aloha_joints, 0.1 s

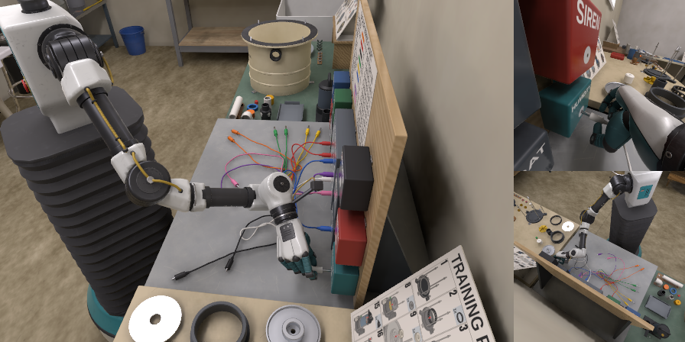R joints -1 46 66 -11 -79 139, 279 -745 841, 19 -50 -84, -67 -69 26, 13, tips 16 27 107, 18 65 109, 6 45 64, -10 42 57, -22 41 52. Torso joints 379. Base. Camera -97 -1093 1583, 42 64 -64, 81 -58 -5
[-0.025, 0.804, 1.146, -0.199, -1.383, 2.430, 0.13, 0.016, 0.027, 0.107, 0.018, 0.065, 0.109, 0.006, 0.045, 0.064, -0.010, 0.042, 0.057, -0.022, 0.041, 0.052, 0.379, 0.000, 0.000, 0.000]

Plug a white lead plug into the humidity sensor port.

[-0.025, 0.804, 1.146, -0.199, -1.383, 2.431, 0.15, 0.017, 0.026, 0.107, 0.017, 0.069, 0.108, 0.006, 0.043, 0.071, -0.010, 0.041, 0.062, -0.021, 0.040, 0.056, 0.379, 0.000, 0.000, 0.000]
